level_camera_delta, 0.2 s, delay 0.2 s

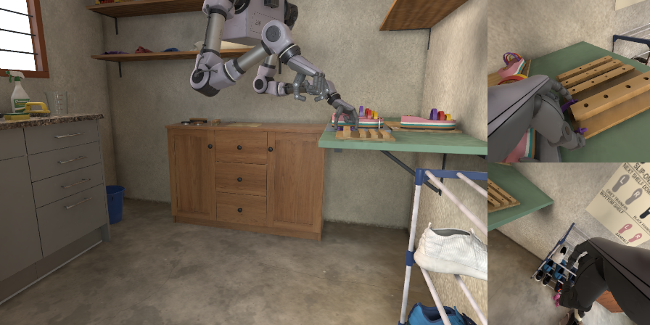R 201 33 988, 0 100 0, 95 0 -30, 12, tips 15 27 108, 23 65 110, 5 44 74, -11 40 66, -27 38 59. L 469 160 1471, -9 94 -33, -95 2 31, 48, tips 15 -3 125, 24 -89 126, 5 -44 74, -11 -40 66, -27 -38 59. Base. Camera 1049, 0 22 98, 100 0 0

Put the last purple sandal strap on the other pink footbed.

R500500500500500500501t500500500i500500500m500500500r500500500l500500500 L500500500500500500486t500490500i499512500m500500500r500500500l500500501 B500500500
